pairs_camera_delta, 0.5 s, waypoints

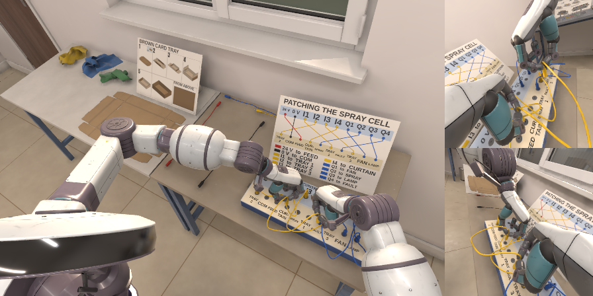R 310 218 966, -6 66 75, -19 -74 64, 0, tips 24 44 134, 28 65 136, 9 55 79. L 233 181 1074, 16 75 64, -97 24 -4, 0, tips 24 -44 134, 28 -65 136, 9 -55 80. Base. Camera 1084, -14 -61 -78

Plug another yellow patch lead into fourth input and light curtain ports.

R: position x=+1 y=+2 z=+3 rotation rx=+0.1 ry=+0.2 rz=-0.1 thumb thumb_x=+0 thumb_y=+5 thumb_z=-2 index index_x=+1 index_y=-5 index_z=-3 middle middle_x=+0 middle_y=+0 middle_z=+0 | L: position x=+0 y=+0 z=+0 rotation rx=-0.1 ry=-0.1 rz=-0.5 thumb thumb_x=+0 thumb_y=-4 thumb_z=-2 index index_x=+1 index_y=+5 index_z=-3 middle middle_x=+0 middle_y=+0 middle_z=+0 | base forward=+0 left=+0 turn_left=+0.0
